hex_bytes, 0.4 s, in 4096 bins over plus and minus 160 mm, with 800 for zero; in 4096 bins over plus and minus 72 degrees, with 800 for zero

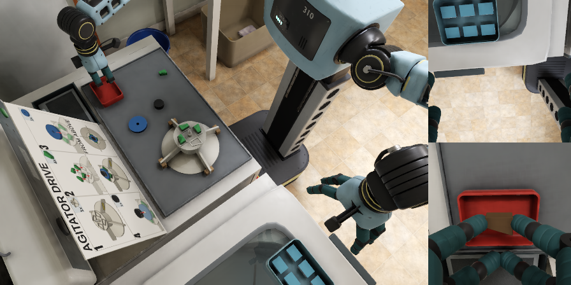R -318 794 590, 0 100 0, 58 0 -81, 18, tips 19 -17 131, 19 17 131, -19 7 127, -19 -6 127. L 271 583 128, 0 100 0, -51 0 86, 112, tips 19 66 131, 19 -66 131, -19 -66 131, -19 66 131. Base. Camera 882, 4 90 43, 100 -4 0

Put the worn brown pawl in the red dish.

7FA7F19FC8028027F2F71800800800800800800800800800800800800800800800800800800000800800800800800800800800800800800800800800800
